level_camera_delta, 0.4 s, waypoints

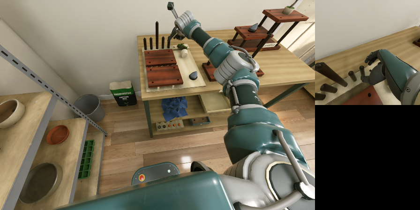R 91 390 748, -45 81 37, 63 0 78, 43, tips 15 18 125, 24 75 125, 6 75 126, -10 41 66, -22 39 59. Base. Camera 1301, 0 85 52, 100 0 0

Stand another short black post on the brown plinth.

R498503502500500500498t500504500i500498500m500497499r500500499l500500500 B500500500
